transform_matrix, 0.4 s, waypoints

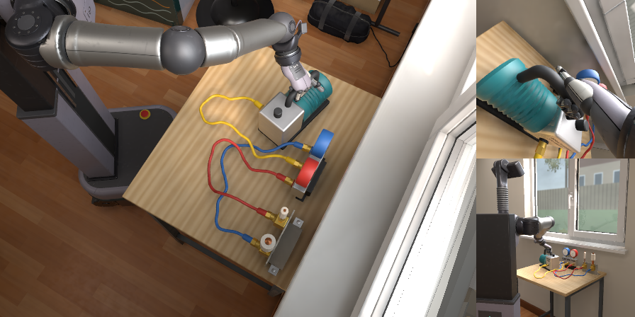R 621 -159 120, -10 -4 -99, 54 -84 -2, 0, tips 55 82 64, 19 31 56, 4 34 54, -10 34 60. Base. Camera 440 -690 1101, 1 35 -94, 100 -9 -2
matrix: 0.837 0.538 -0.103 0.621 0.537 -0.842 -0.037 -0.159 -0.107 -0.024 -0.994 0.120; gripper: 0.000; thumb: 0.055 0.082 0.064; index: 0.019 0.031 0.056; middle: 0.004 0.034 0.054; ring: -0.010 0.034 0.060
base: 0.000 0.000 0.000

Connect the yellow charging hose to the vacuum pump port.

matrix: 0.868 0.481 -0.127 0.600 0.476 -0.877 -0.065 -0.183 -0.143 -0.004 -0.990 0.133; thumb: 0.055 0.080 0.067; index: 0.019 0.032 0.050; middle: 0.004 0.035 0.048; ring: -0.010 0.034 0.053
base: 0.000 0.000 -0.001
